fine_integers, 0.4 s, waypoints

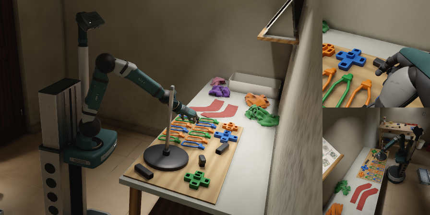R 533 298 1003, 8 56 -82, 99 -15 0, 48, tips 15 3 124, 15 88 125, 6 43 74. Base. Camera 728 -1264 1727, -21 90 -39, 96 26 7
53294,29759,100253,-20279,-17476,-6308,4766,1526,319,12433,1531,8833,12525,622,4336,7397,0,0,0

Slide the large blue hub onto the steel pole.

63477,36371,96539,-20126,-17539,-6668,3131,1530,1541,12433,1533,7769,12506,625,4335,7385,13,0,4
